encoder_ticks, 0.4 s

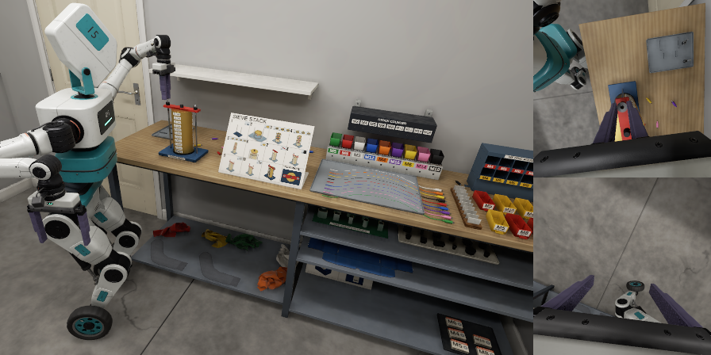R joints 93 137 -87 131 -88 95 -89, 131 -521 37, 0 0 -100, -99 13 0, 128. L joints 152 52 -115 101 -49 109 23, 353 278 305, -1 0 -100, 41 91 0, 22. Torso joints 314. Base. Camera 623 -1436 750, 14 88 -46, 99 -12 7
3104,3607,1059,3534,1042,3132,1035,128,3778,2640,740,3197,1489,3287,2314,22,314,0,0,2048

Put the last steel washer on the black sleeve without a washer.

3104,3607,1059,3534,1042,3132,1035,128,3766,2633,740,3194,1482,3276,2312,12,314,0,0,2048
